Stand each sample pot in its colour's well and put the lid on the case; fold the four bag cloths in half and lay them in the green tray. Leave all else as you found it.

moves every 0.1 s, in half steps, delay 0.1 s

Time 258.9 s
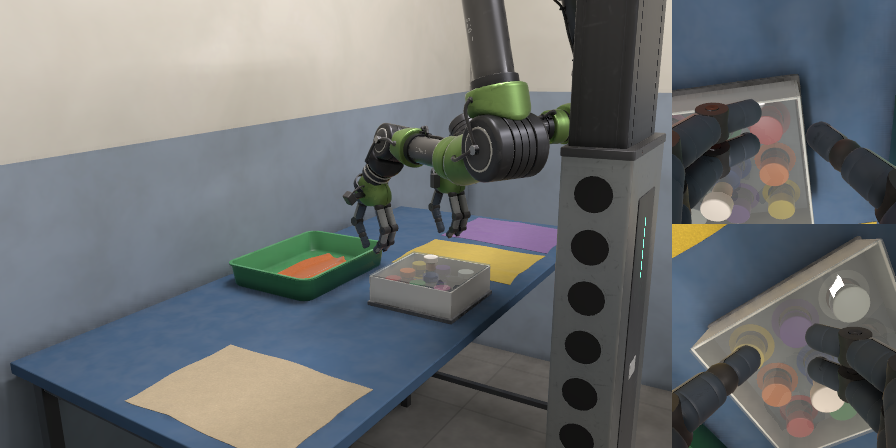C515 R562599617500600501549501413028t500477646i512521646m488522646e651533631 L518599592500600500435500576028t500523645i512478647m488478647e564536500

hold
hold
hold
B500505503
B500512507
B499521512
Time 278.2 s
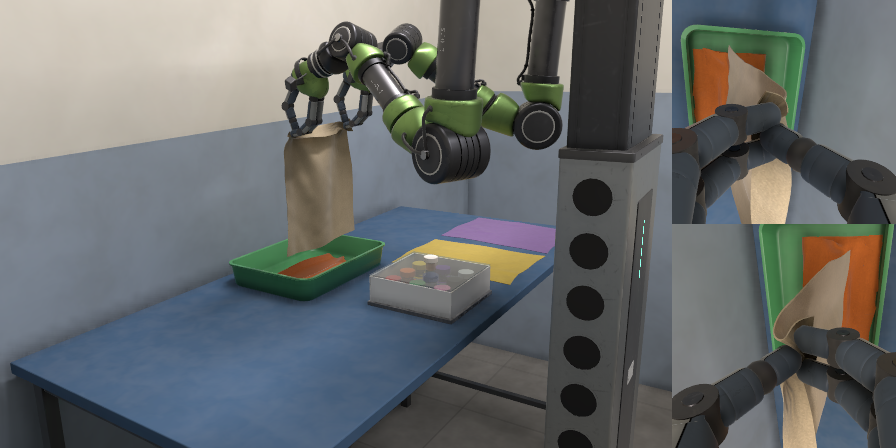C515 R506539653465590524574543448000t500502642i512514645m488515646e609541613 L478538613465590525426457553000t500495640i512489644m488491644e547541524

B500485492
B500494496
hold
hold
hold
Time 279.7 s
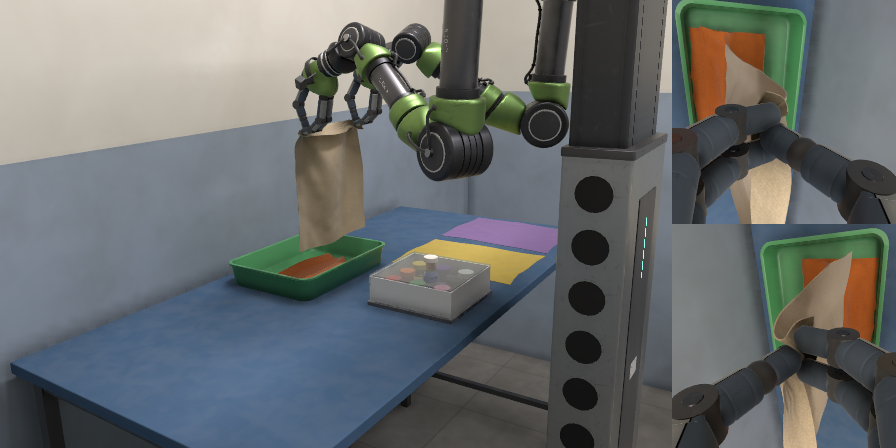C515 R511538659466590526573543446000t500502642i512514645m488515646e615541618 L482538619466590526428457554000t500495640i512489644m488491644e550541532

hold
hold
hold
hold
R505516496 L506516495
R508532494 L511530492
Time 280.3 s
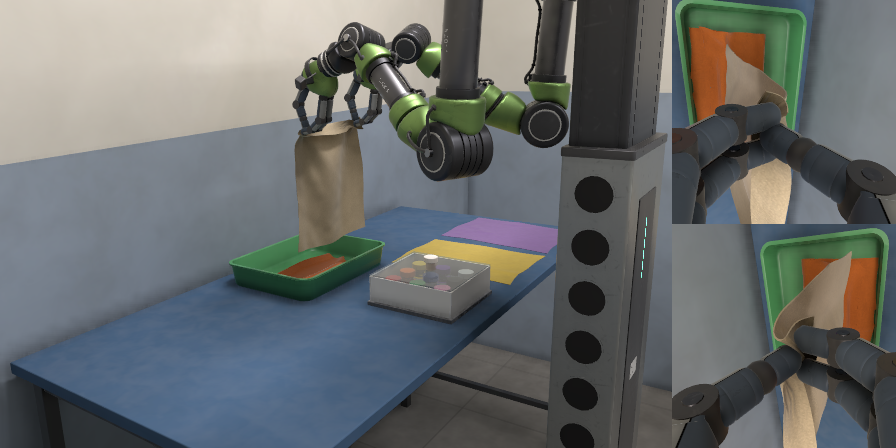C515 R511538658466590526572543446000t500502642i512514645m488515646e615541618 L482538619466590526428457554000t500495640i512489644m488491644e551541531

R512544489 L516542485
R513548488 L518546484
R513552488500498500500 L518550484500498500500
R510552490 L516552485
R506550495 L514550489
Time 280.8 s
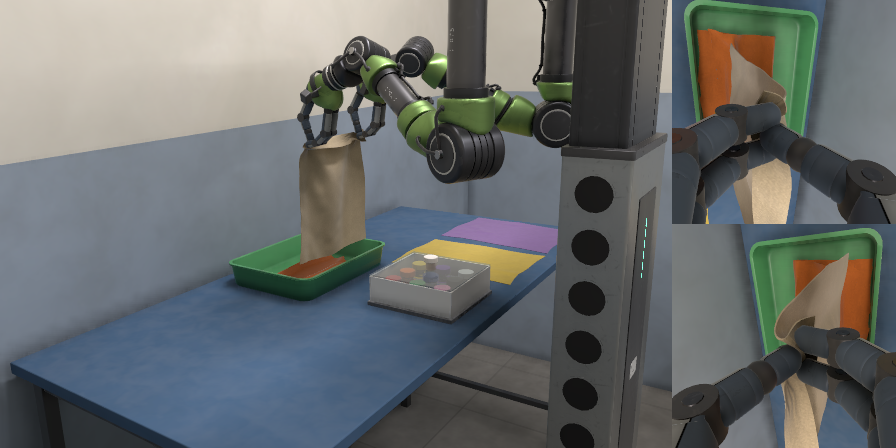C515 R513547657466590525573543446000t500502642i512514645m488515646e621541617 L485546617466590526427457554000t500495640i512489644m488491644e554541525

R502548499499500498500 L510548493499500498500
R494546505 L498546501
R484544512498500497500 L487542510498500497500i500512495
R476540518 L476540515
R471538521498500497500 L473540520498500497500
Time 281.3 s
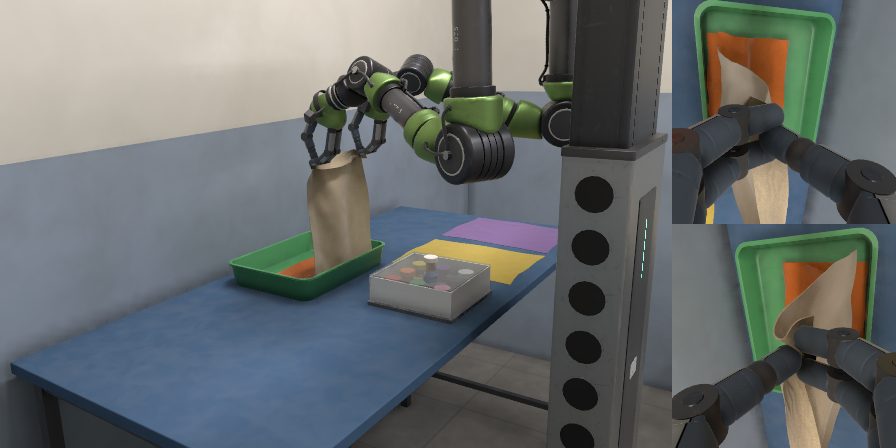C515 R513557657467591525573541446000t500502642i512514645m488515646e624541616 L485557616467591525427459554000t500494640i512491644m488491644e556541521

R471538521498500497500 L471540521498500497500
R471538521498500497500 L471538521498500497500
R471538521496500498500 L471538521498500497500
R471538521496500498500 L471538521498500497500
R471538521498500497500 L469538523498500497500
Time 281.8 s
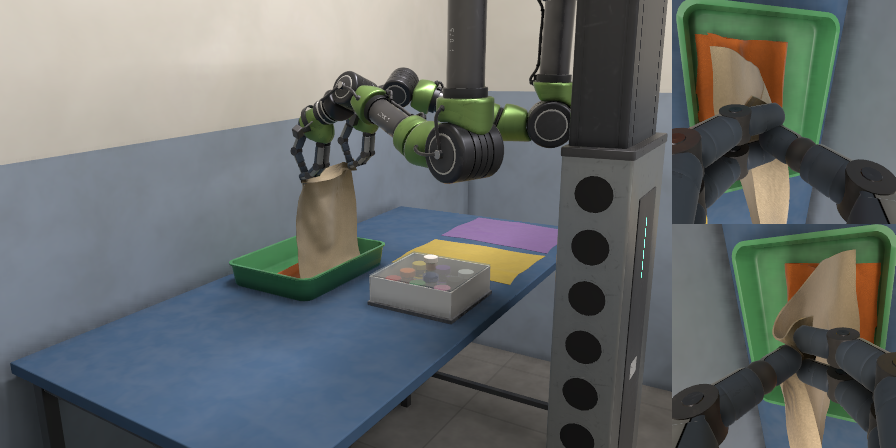C515 R506565662469592523575538445000t500502642i512514645m488515646e617541618 L479565621469592523426462555000t500494640i512492644m488491644e553541527

R471538521498500497500 L469538523498500497500
R471538521498500497500 L471538521498500497500
R471538521498500497500 L470538520498500497500
R471538521498500497500 L470538520498500497500
R471538521498500497500 L471538521498500497500
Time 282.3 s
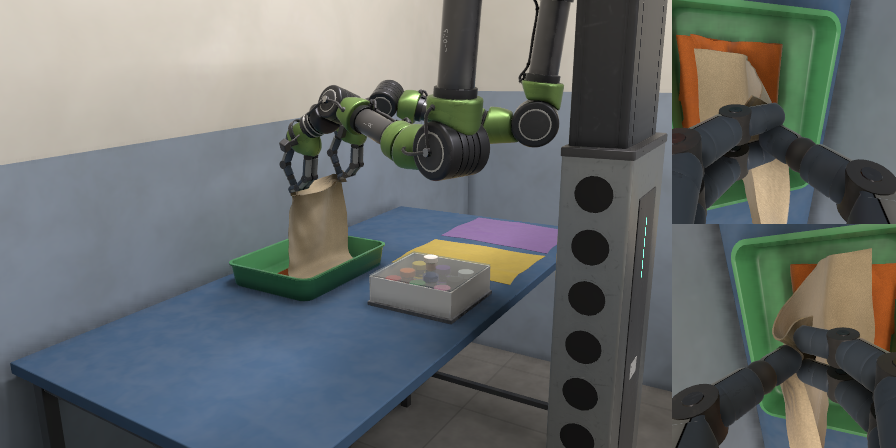C515 R499575667472594520576535445000t500502642i512514645m488515646e608541621 L471574626472594520424465556000t500494640i512492644m488491644e548541535

R471538521498500497500 L471538521498500497500
R471538521498500497500 L471538521498500497500
R473538520498500497500 L471538521498500497500
R471536521 L471538521498500497500
R471536521498500497500 L471538521498500497500
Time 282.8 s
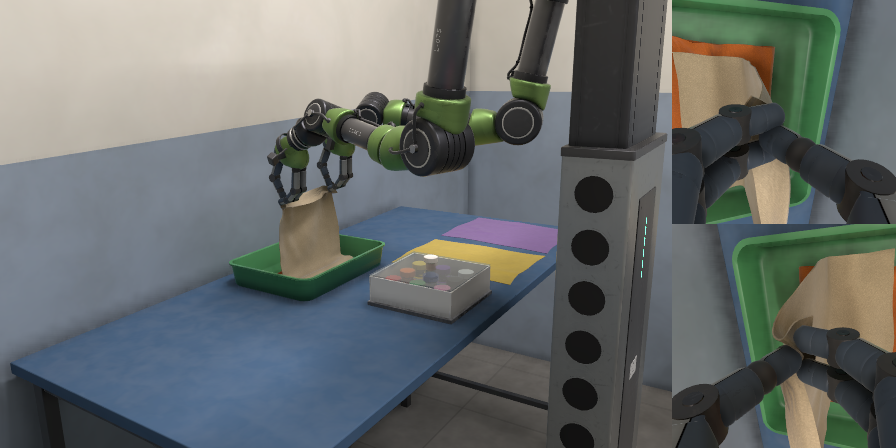C515 R493582672474595518577532444000t500502642i512514645m488515646e602540623 L465582631475595519424469556000t500494640i512492644m488491644e544540541

R471538521 L471538521
R471538521498500497500 L471538521498500497500
R473538520498500497500 L470538520
R471536521498500497500 L471538521498500497500
R473536520498500497500 L473536520498500497500
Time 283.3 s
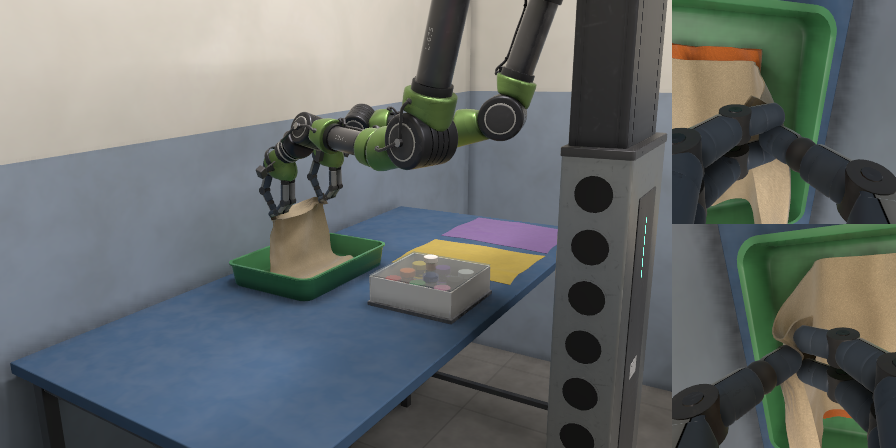C515 R485591677477596516577528443000t500502642i512514645m488515646e591537628 L458591636477596516423472557000t500494640i512492644m488491644e536538549

R476532518 L476532518
R481526514499500498500 L481528514499500498500
R487516510 L487518510
hold
R500502500
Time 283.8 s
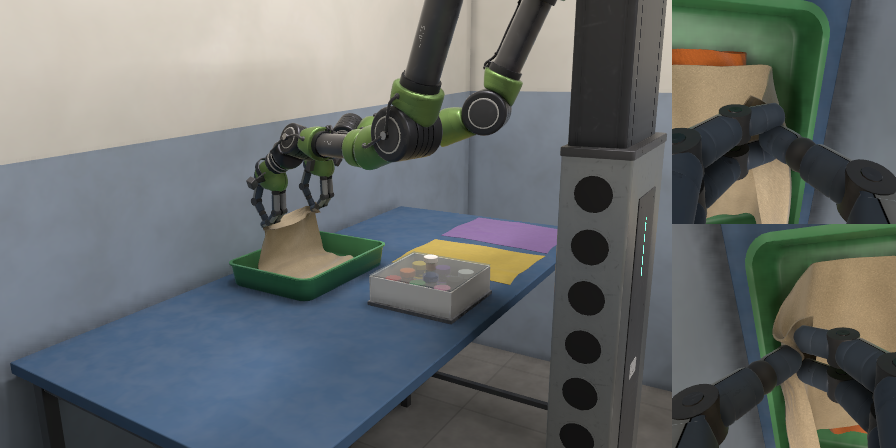C515 R480597680479597515578526443000t500502642i512514645m488515646e585534631 L453597640479597515422474557000t500494640i512492644m488491644e532535554

hold
hold
hold
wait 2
R501500502 L503500500
hold
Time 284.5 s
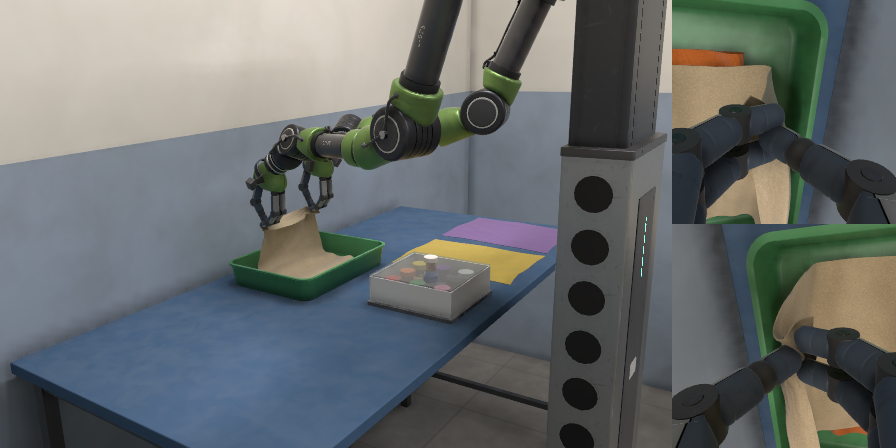C515 R480597680479597515578526443000t500502642i512514645m488515646e585535631 L453597640479597515422474557000t500494640i512492644m488491644e532535554

hold
hold
hold
R511510492499500498500 L511508492499500498500
R522518486496500495500 L522516486496500495500
R533524481495500494500 L533524481495500494500
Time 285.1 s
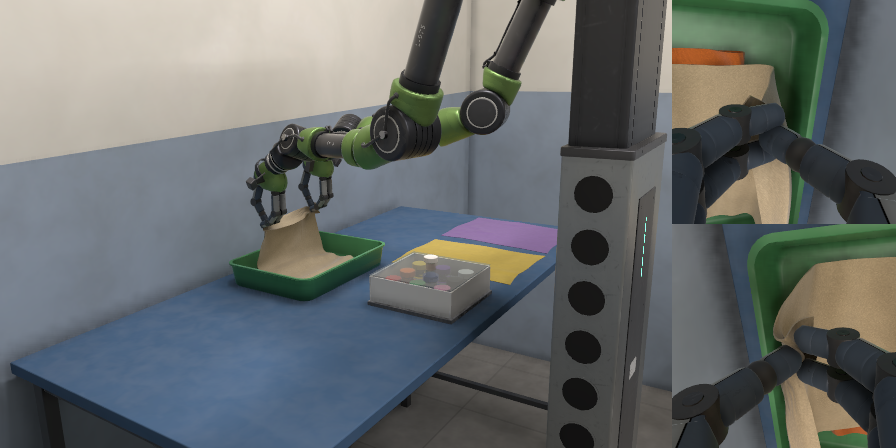C515 R481598680479597515578525443000t500502642i512514645m488515646e586535630 L454598639480597515422475557000t500494640i512492644m488491644e533536554

R536524478495500494500 L536526478495500494500
R538526477495500494500 L538528477495500494500
R536528478495500494500 L539528476495500494500
R536528478495500494500 L538528477495500494500
R536530478496500491500 L538530477494500492500
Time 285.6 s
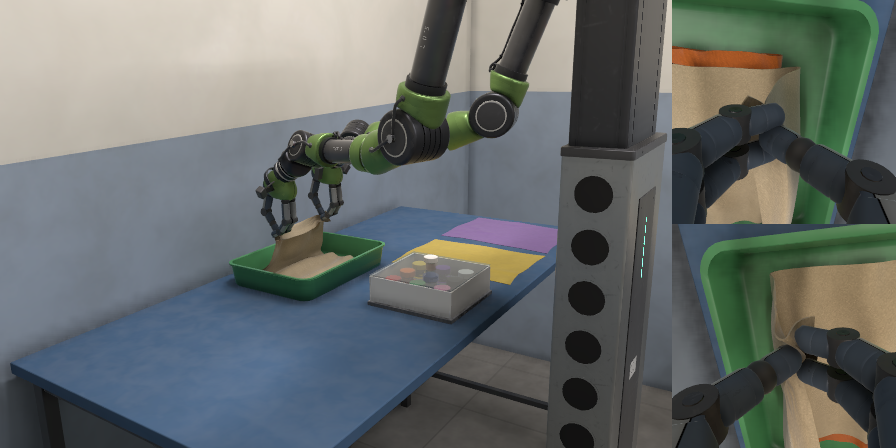C515 R489603676484598511579519442000t500502642i512514645m488515646e591537628 L462603635484598511421481558000t500494640i512492644m488491644e536537550

R535530479496500491500 L536530478494500492500
R532532479494500492500m500483493 L536530478494500492500
R532534479494500492500 L533534478495500494500
R531536482495500494500 L532536479495500494500
R530538483495500494500 L530538483494500492500
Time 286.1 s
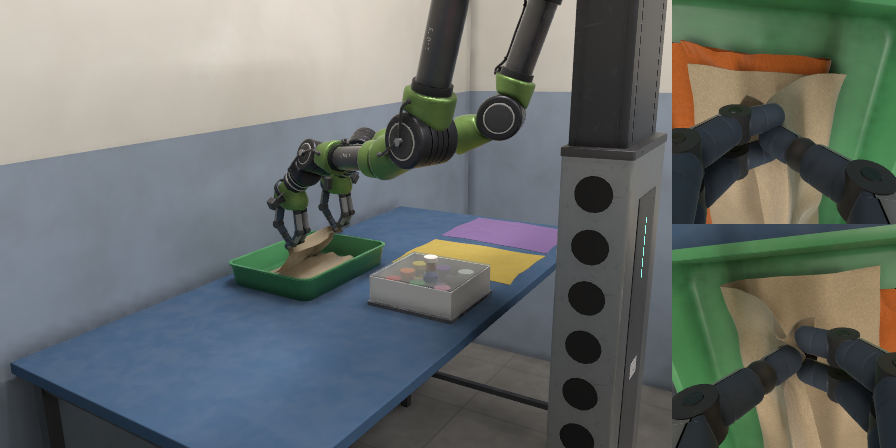C515 R496610671490599507580512441000t500502642i512514645m488515646e594538627 L469610630490599507420488559000t500494640i512492644m488491644e539538547

R528540484494500492500 L530540483496500491500
R528540484494500492500 L530540483494500492500
R526540485494500492500 L529540481494500492500
R528542484494500492500 L530540483494500492500
R526540485495500494500 L528540484495500494500
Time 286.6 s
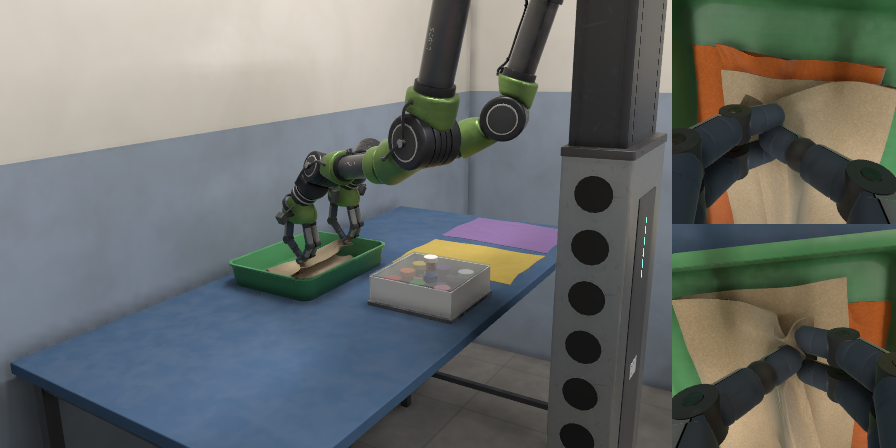C515 R502619668496600503581505441000t500502642i512514645m488515646e595538626 L476619626496600503419495559000t500494640i512492644m488491644e540539547

R524536485495500494500 L526536485495500494500
R519528489496500495500 L520530487496500495500
R514518492 L513520490
Lt500489493
R503504498
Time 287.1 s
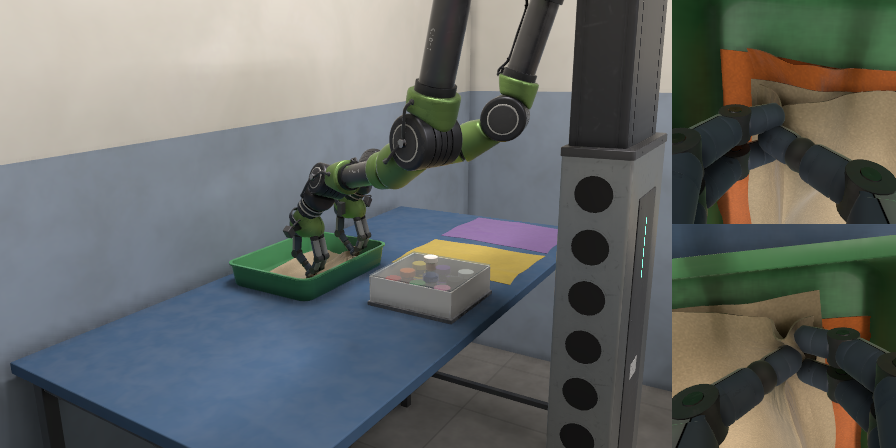C515 R506625665500600500581500441000t500502642i512514645m488515646e596538626 L480625623500600500419500559000t500494639i512492644m488492644e540539546

hold
Li500512495
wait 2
R501504502 Lt500489493
R502510503
R501514504
R502516506
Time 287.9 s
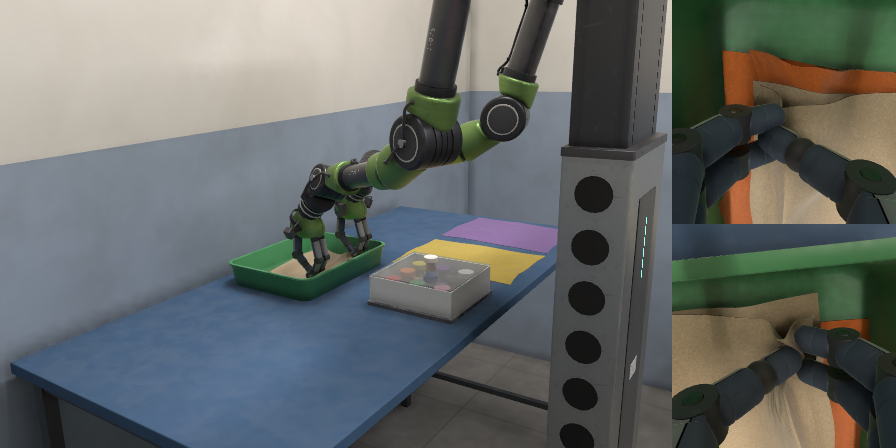C515 R507626666500600500581500441000t500502642i512514645m488515646e595538627 L480625623500600500419500559000t500494639i512492644m488492644e540539546

R501514504
R502512503
R500506503
hold
hold
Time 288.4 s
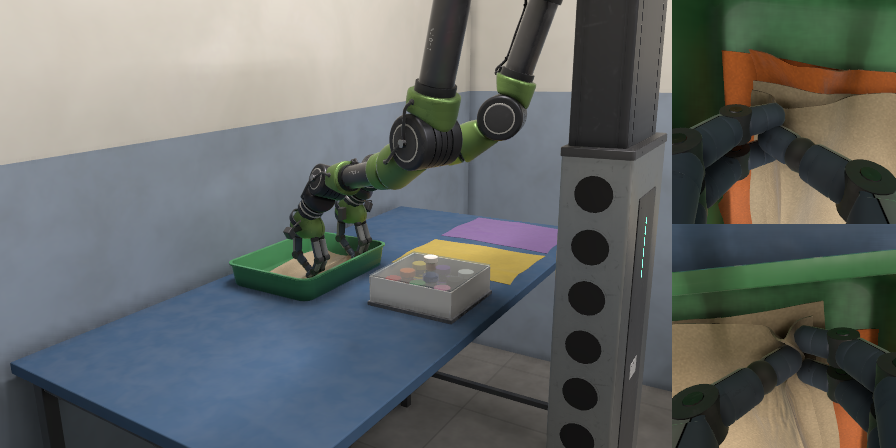C515 R506628667500600500581500441000t500502642i512514645m488515646e594538627 L480625623500600500419500559000t500494639i512492644m488492644e540539546

hold
R503502498t500515491i500486495m500484494 Lt500490494i500511495m500512495
R505502496t500503497i500493498m500492497 Lt500502500i500503498m500504498
R506502495t500484502i500504500m500503499 Lt500520505i500491501m500491501
R506500495t500475503i500510501m500509500 Lt500525505i500484502m500484502
R508500494t500473504i500512502m500512502 Lt500522505
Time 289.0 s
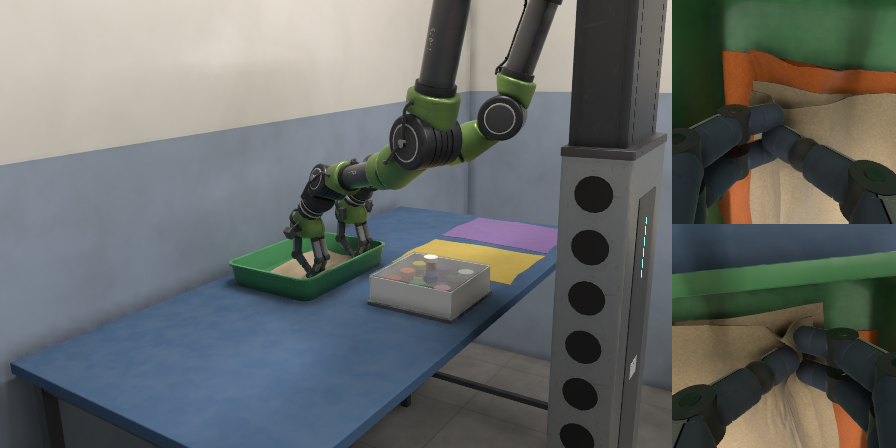C515 R507628667500600500581500441000t500499642i512514645m488514645e594538627 L480625623500600500419500559000t500498640i512490644m488491644e540539546

R508500494t500484502i500508502m500508502 Lt500517502
R506502495t500494501i500503501
R506502495t500499500m500501500
R505498496 L502496499
R503490498 L502490499
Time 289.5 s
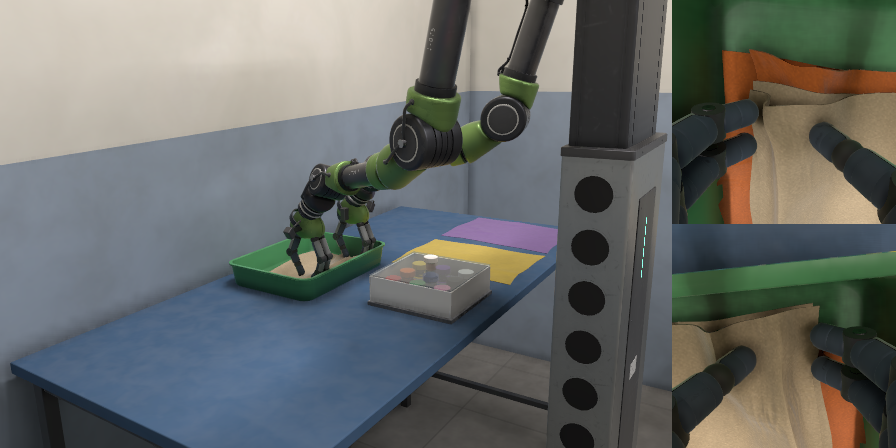C515 R508628666500600500581500441033t500474646i512524647m488524647e596538626 L480625623500600500419500559032t500525645i512476646m488476646e540539546

R502482499 L502482499
R500474500 L502474499
R502464499 L502464499
R502454499 L502454499
R502444499 L500444500
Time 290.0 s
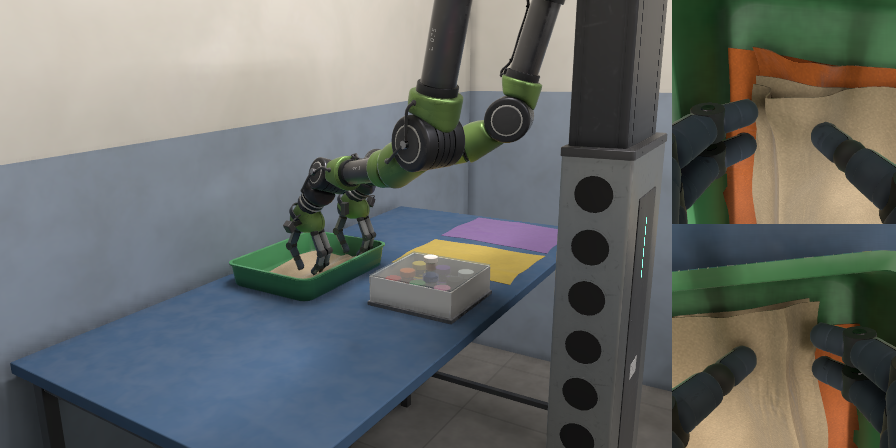C515 R508624666500600500581500441033t500474646i512524647m488525647e598539625 L480621623500600500419500559033t500526645i512476646m488476646e541539545

R502436499 L502438499
R500426500 L502440499
R502424499 L502448499
R502438499 L500458500
R502456499 L502468499
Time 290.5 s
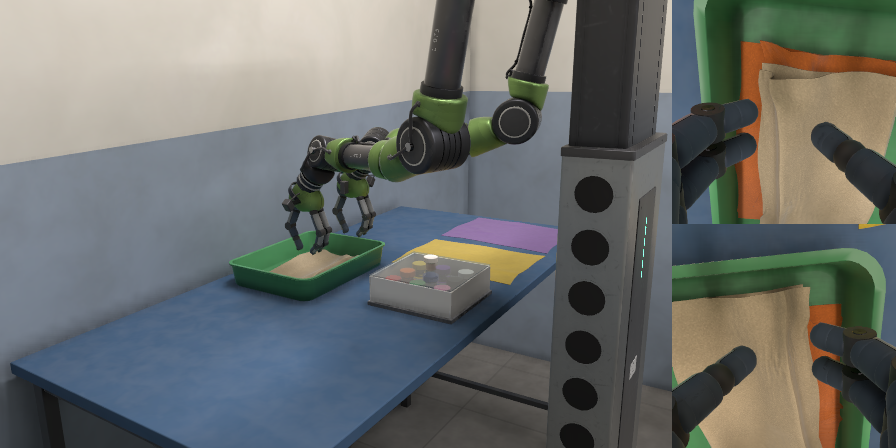C515 R508609666500600500581500441033t500474646i512524647m488525647e602540624 L480608623500600500419500559033t500526645i512476646m488476646e543540542

R502478499 L502480499
hold
hold
hold
R512500489 L513500490
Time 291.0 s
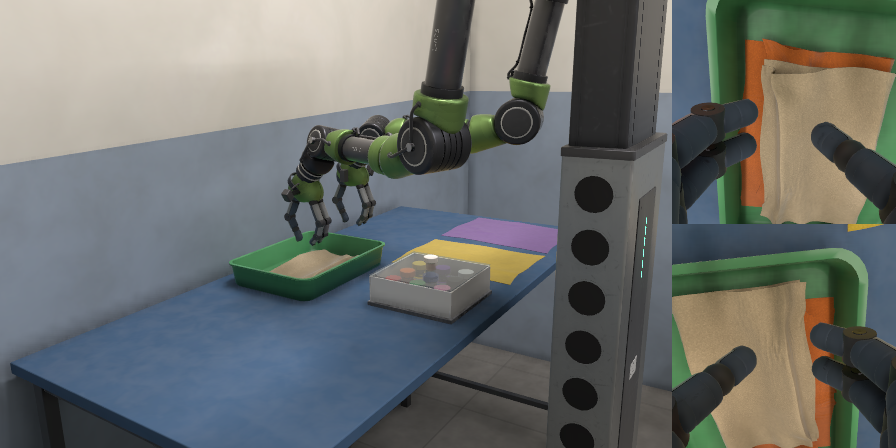C515 R508603666500600500581500441033t500474646i512524647m488525647e603540624 L480603623500600500419500559033t500526645i512476646m488476646e543540542

R528498477 L527500480
R549498462 L547498463
R564496448 L560496450
R576496438 L573496441
R581496435 L577496436
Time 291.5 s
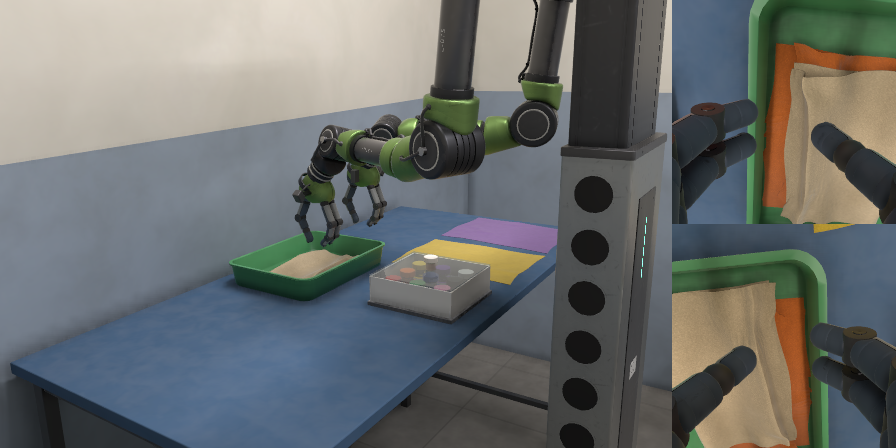C515 R517603659500600500581500441033t500474646i512524647m488525647e610541620 L488603617500600500419500559033t500526645i512476646m488476646e548541535

R582496432 L581496435
R583496431 L581496435
R586496431 L583498434
R586498431 L582498432
R584498433 L582498432
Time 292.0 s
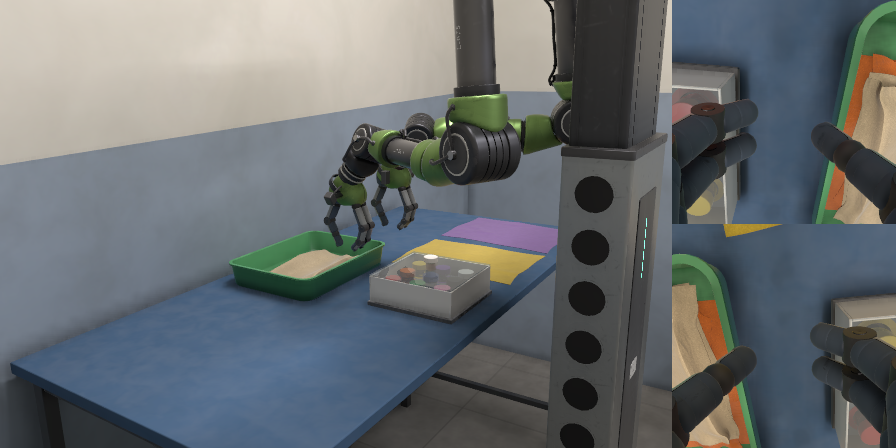C515 R535601644500600501581501441033t500474646i512524647m488525647e631540615 L506602603499600500419499559033t500526645i512476646m488476646e558540517

R584498433 L583496434
R583496434 L581496435
R582496432 L580496436
R576496438 L573498441
R570498443 L567498446
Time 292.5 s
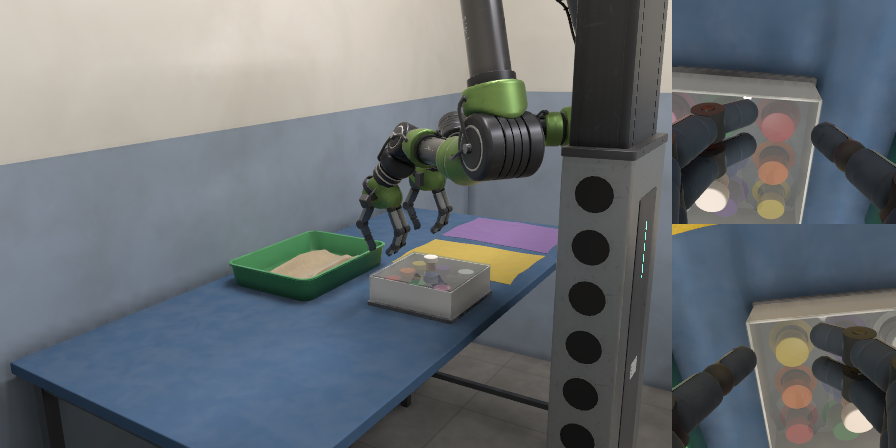C515 R555600628500600501581501441033t500474646i512524647m488525647e655534619 L526600587499600500419499559033t500526645i512476646m488476646e561534494

R560498450 L557498453
R551500458 L547500460
R541500467 L537500470
R529502476497502500500 L528502477
R518502487 L518502487
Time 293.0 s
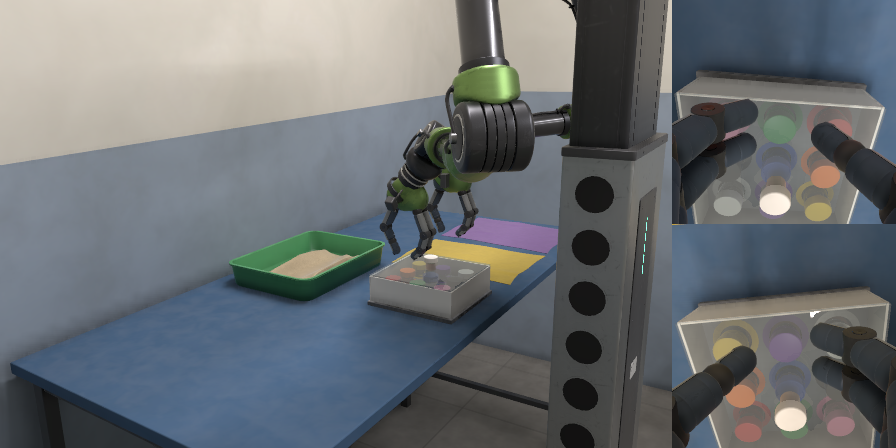C515 R566599619500600501581501441033t500474646i512524647m488525647e662529629 L536600578499600500419500559033t500526645i512476646m488476646e554529483

L508502494
hold
hold
hold
B499498500
B498490500
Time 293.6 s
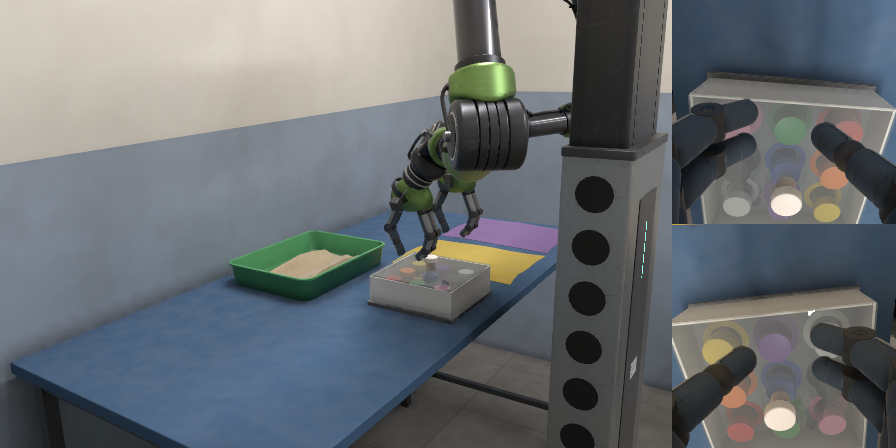C515 R567599618500600500580500440033t500474646i512524647m488525647e663529630 L537600578500600500419500559033t500526645i512476646m488476646e553529483

B496479500
R505502504 B494469500
L508500507 B491460501
B489452501
B488446500
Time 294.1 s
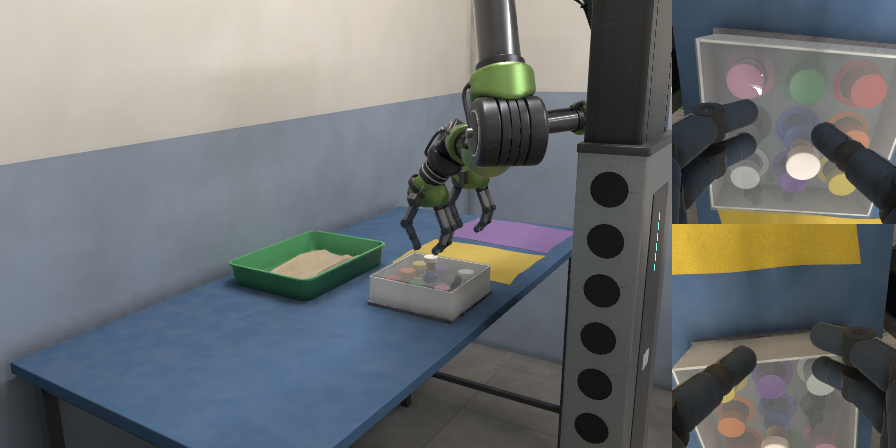C515 R578599629500600500580500440033t500474646i512524647m488525647e673529639 L548600588500600500419500559033t500526645i512476646m488476646e563529491

B488441500
B487438501
B487438501
B487439501
B488442500
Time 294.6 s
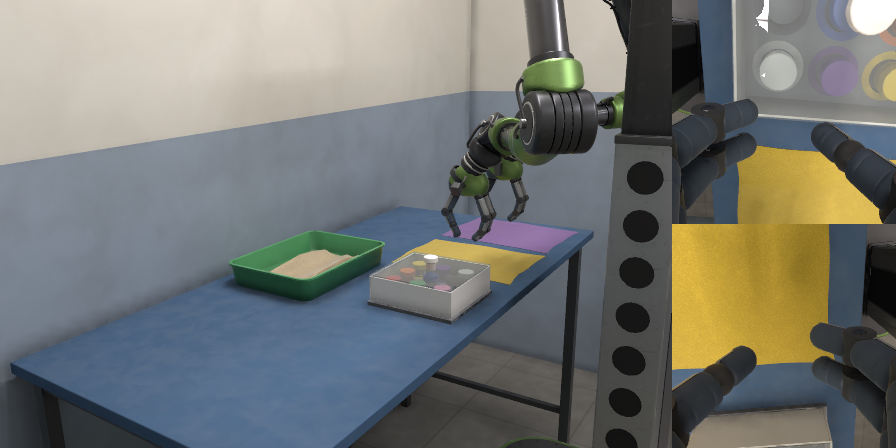C515 R607599654500600500581500441033t500474646i512524647m488525647e702529666 L577599613500600500419500559033t500526645i512476646m488476646e593529518

B489447500
B490454501
B492461501
B494470500
B496481500
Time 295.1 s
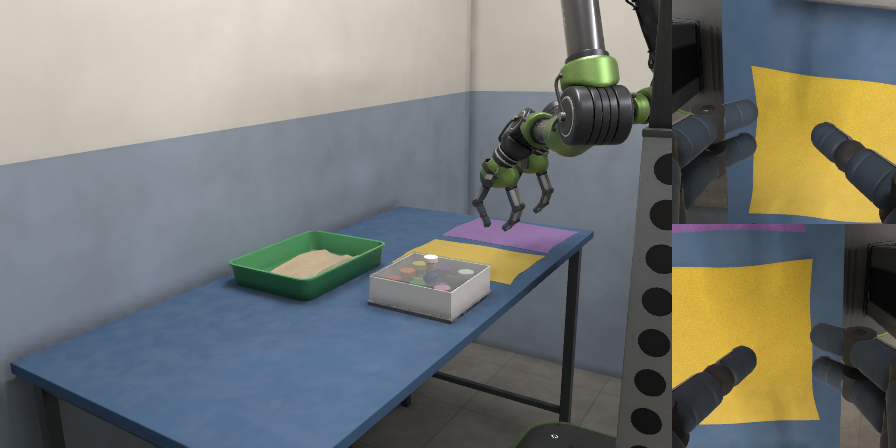C515 R624599669500600500581500441033t500474646i512524647m488525647e718529680 L594599628500600500419500559033t500526645i512476646m488476646e609529532

R498502497502500499500 B498492500
hold
hold
hold
R501502502
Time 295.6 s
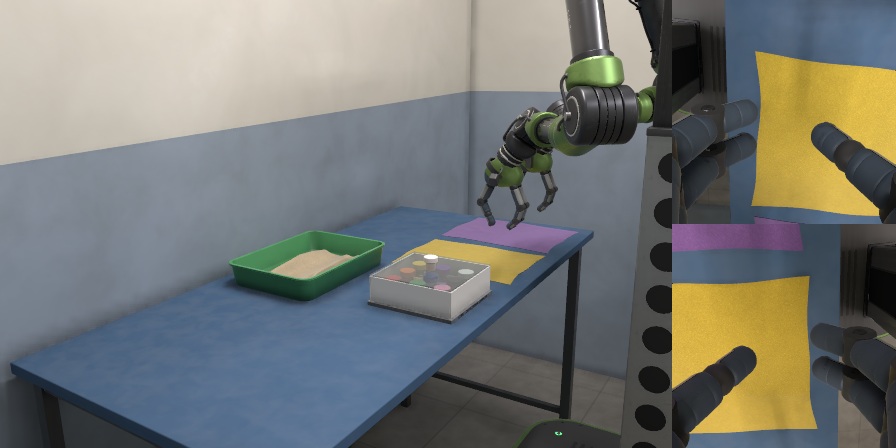C515 R626599671500600500581500441033t500474646i512524647m488525647e722529684 L596600630500600500419500559033t500526645i512476646m488476646e613529535

hold
hold
hold
hold
R500516500 L500516500
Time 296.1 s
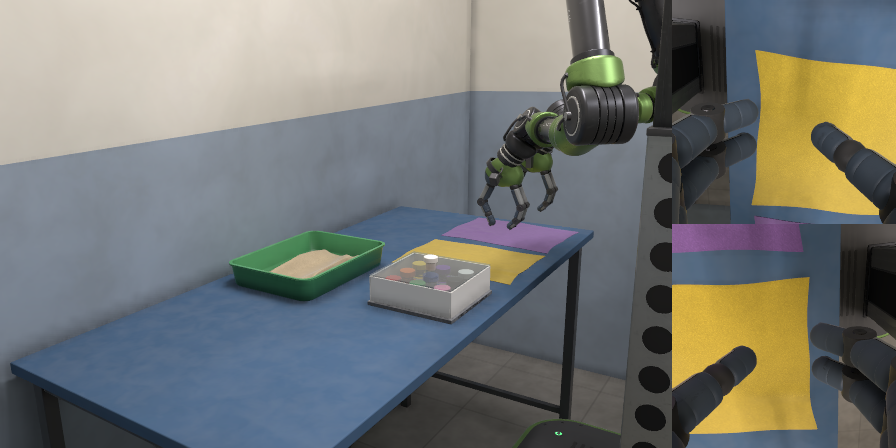C515 R626599671500600500581500441033t500474646i512524647m488525647e722529684 L596599630500600500419500559033t500526645i512476646m488476646e613529535

R500534500 L500534500
R500554500 L500554500
R499568498 L500570500
R499580498 L500580500
R500584497 L500584500
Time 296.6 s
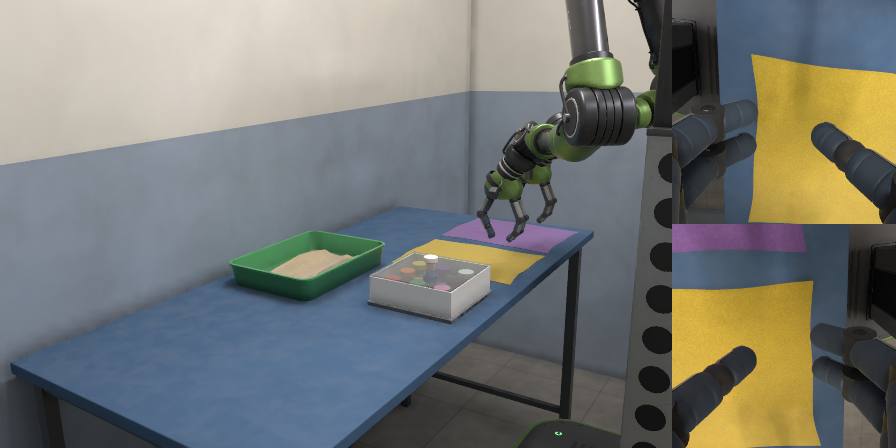C515 R626611671500600500581500441033t500474646i512524647m488525647e719530683 L596611630500600500419500559033t500526645i512476646m488476646e613530538

R502582499 L502582499
R502578499 L502578499
R500570500 L502570499
R499562498 L500560500
R500548500 L500548500
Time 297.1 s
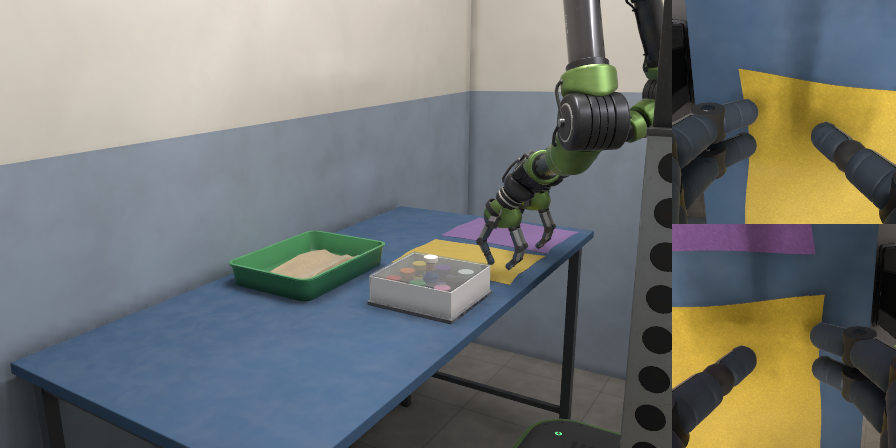C515 R626627671500600500581500441033t500474646i512524647m488525647e714533682 L597627631500600500419500559033t500526645i512476646m488476646e613533543

R500536500 L500536500
R500522500 L500522500
hold
hold
hold
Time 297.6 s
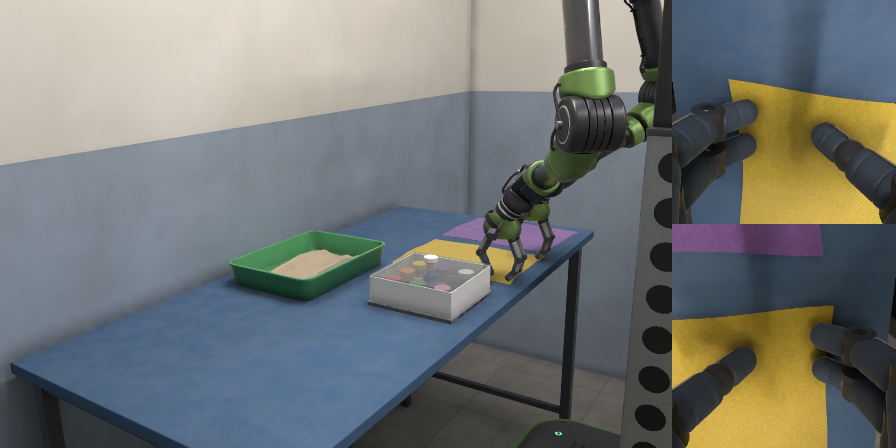C515 R626631671500600500581500441033t500474646i512524647m488525647e712534681 L596631630500600500419500559033t500526645i512476646m488476646e613534545

hold
R500504500 L500504500
R500506500 L500506500
R500508500 L500508500
R500508500 L500508500
R502508499 L500508500
L500510500
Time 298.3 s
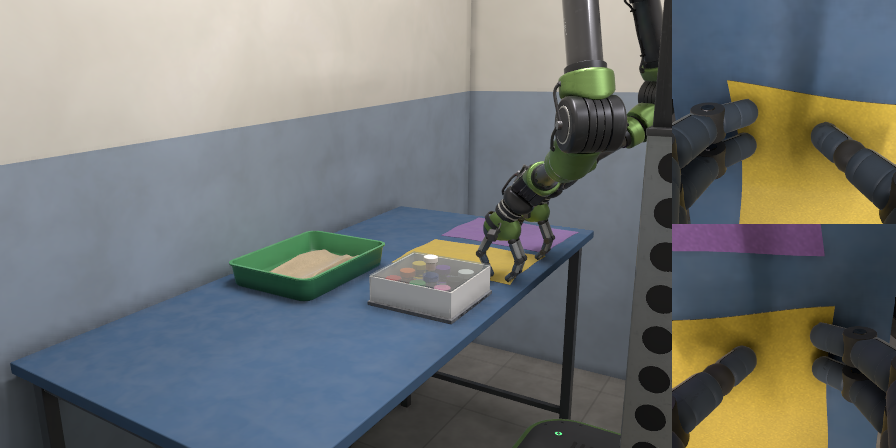C515 R626632671500600500581500441033t500474646i512524647m488524646e712534681 L596632630500600500419500559033t500526645i512476646m488476646e613534546

R500508500
Rt500501500i500501500
Lm500500501
Li500499501
Lt500500501
Rt500505499i500497500m500496500 Lt500497501i500503501m500503501
Ri500496500 L500508500t500496500i500504500m500504500
Rt500505500 L502506499t500495500i500505500m500505500
Rt500504500i500496500m500495500 Lt500499500i500506500m500506500
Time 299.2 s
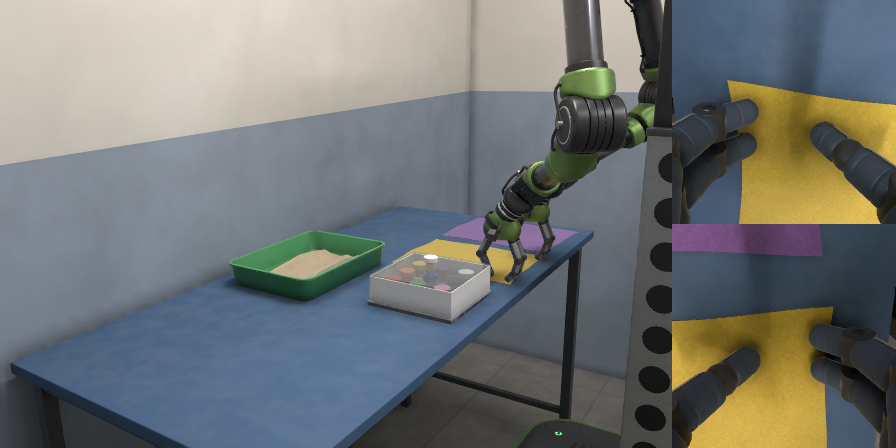C515 R626632670500600500581500441029t500477645i512523646m488523646e712534681 L596632630500600500419500559032t500525646i512476647m488476647e613534546

R498506501t500504500i500496500 L500506500
R498504501t500505500 Li500506500m500506500
Rt500505500i500495500m500500499 Li500506499m500501499
R498506501t500505500i500495500m500501500 Li500507499
Rt500505500i500495500 Li500507499
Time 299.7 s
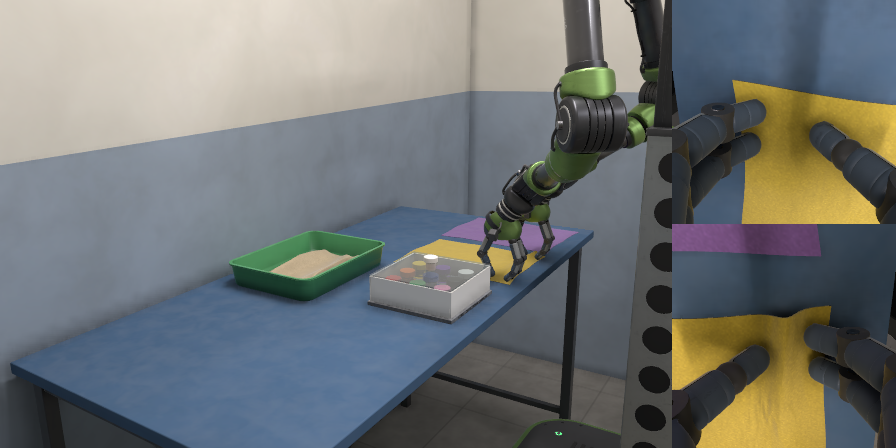C515 R626632670500600500581500441022t500483646i512521647m488523646e712534681 L597632630500600500419500559028t500525646i512481647m488479647e613534545

Rt500505500i500499500 Lt500495498i500504498m500503499
Rt500505500 Lt500486495i500511496m500510497
Rt500505500 Lt500478491i500517493m500516495
Rt500506500 Lt500479491i500517493m500517494
Rt500506500i500499500 Lt500486494i500512496m500513496
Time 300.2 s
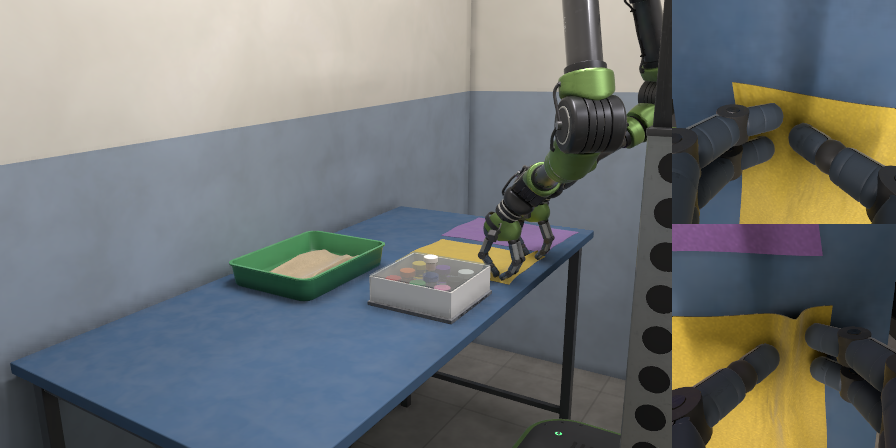C515 R626632671500600500581500441016t500489646i512522647m488524647e712534681 L597632630500600500419500559000t500505638i512496641m488493642e613534546

R500502500t500507499 Lt500511507i500493505m500494504
Rt500507499 Lt500509508i500495506m500495506
Rt500503499m500499500 Lt500507506i500497504m500496504
Rt500503498i500496499m500496499 Lt500500502i500502502m500501502
Rt500503498 Lt500496501i500503501m500503501
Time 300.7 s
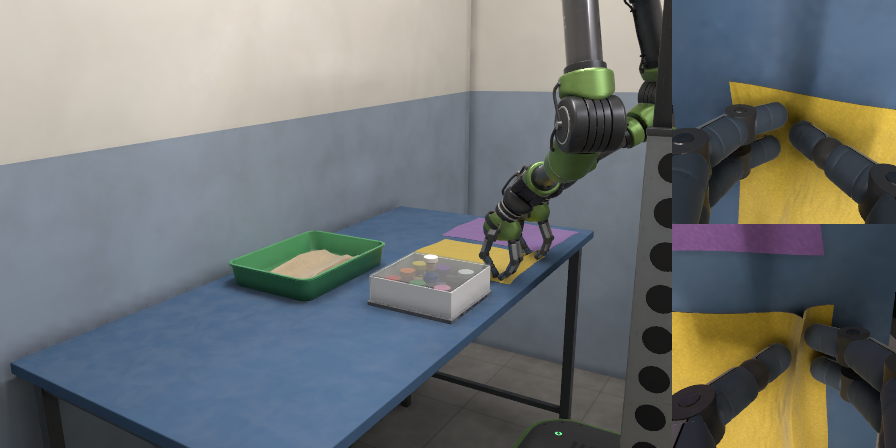C515 R626632671500600500581500441009t500496645i512520647m488523647e712534681 L596632630500600500419500559002t500512645i512494646m488491646e613534546

Rt500504498i500496499m500496499 Lt500495500i500504500m500504500
Rt500511494i500491497m500491497 Lt500495500i500505500m500505500
Rt500518489i500485494m500485495 Lt500494500i500505500m500506500
Rt500518489i500484494m500484495 Lt500494500i500501500m500505500
Rm500486495 Lt500497499i500504499m500502499
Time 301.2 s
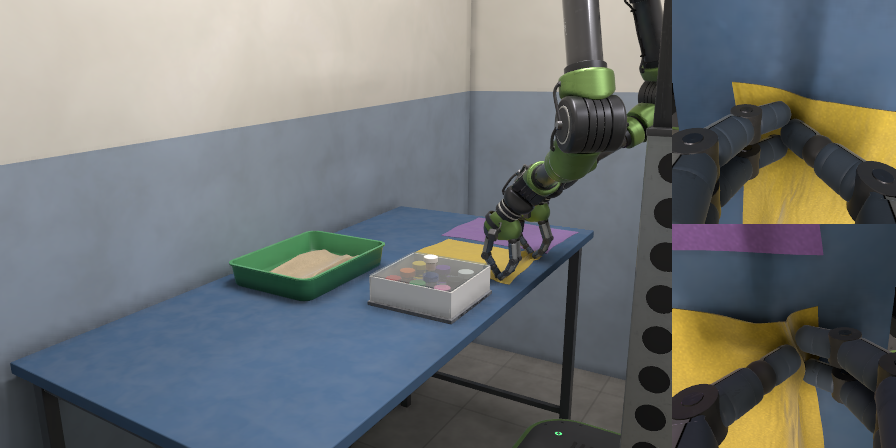C515 R626632670500600500581500441000t500502642i512515645m488517645e712534681 L597632630500600500419500559000t500506646i512495648m488496647e612534546

Rm500486495 Lt500487493i500512495m500510495
Lt500479488i500519491m500517491
Lt500476485i500522488m500520489
Lm500519490
Ri500485494 Lt500480487
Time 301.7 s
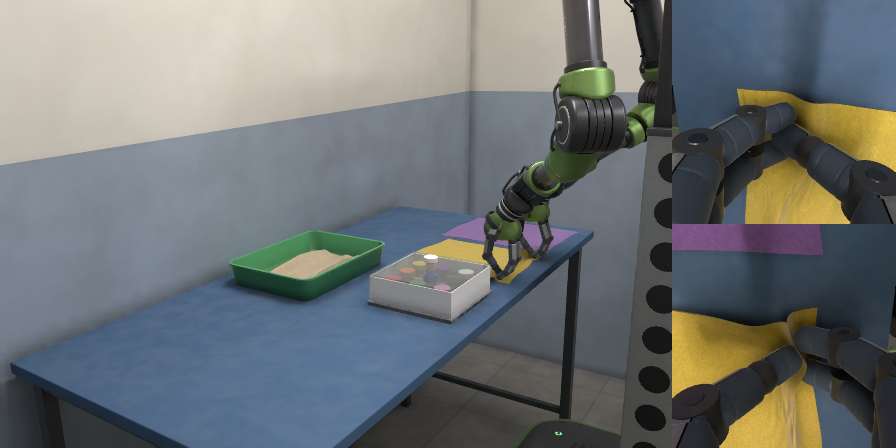C515 R626632670500600500581500441000t500502642i512515645m488516645e712534681 L597632630500600500419500559000t500500643i512499646m488499646e612534546

hold
Li500519490
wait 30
L500496500
L500490500
Rm500487495 L500482500
L500482500
L500486500
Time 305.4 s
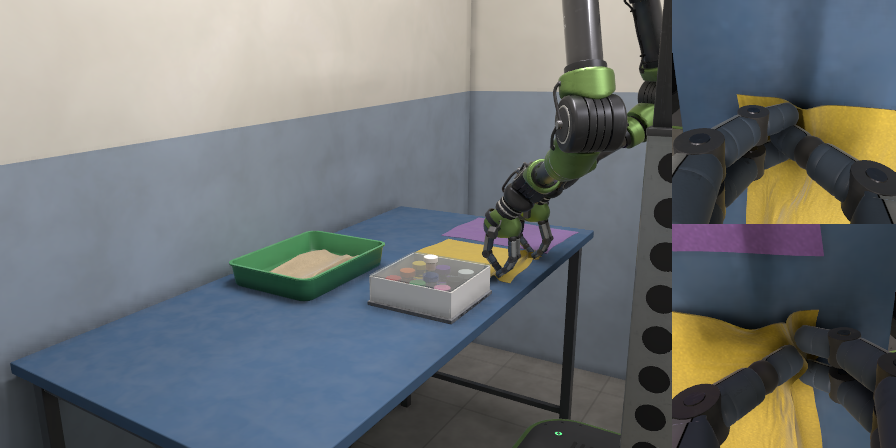C515 R626632671500600500581500441000t500503642i512515645m488515645e712534681 L597629630500600500419500559000t500501643i512500646m488499646e612533544

hold
hold
L500502500t500505502i500496500m500497501
Lm500496501
Lt500504501i500496500
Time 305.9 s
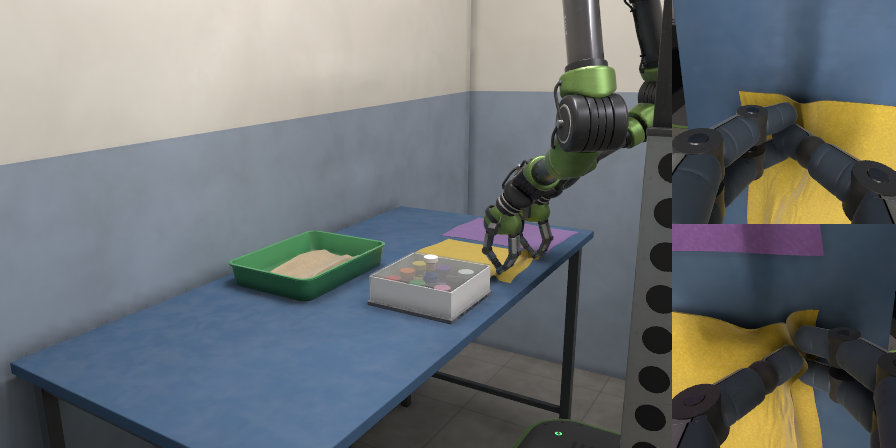C515 R626632671500600500581500441000t500503642i512515645m488515645e712534681 L597628630500600500419500559000t500504645i512497646m488497647e613533544

Lt500501500i500499500m500500499
hold
Lt500500499i500501500
L500500500t500504500i500497500m500496500
L500496500t500515502i500486501m500486502
L500492500t500519501i500482500m500481501
L500490500t500522501i500479500m500479500
